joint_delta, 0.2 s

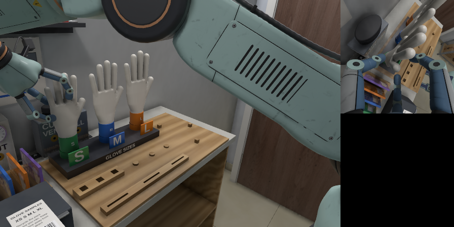R joints -22 49 47 141 -93 24, 605 87 197, 0 -63 -77, -100 -2 2, 58, tips 0 -37 147, 32 19 147, -32 19 146. Torso joints 276. Camera 83 372 424, 50 -77 -40, -82 -57 7

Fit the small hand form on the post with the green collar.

R469484492503461509501t500500500i500500500m500500500
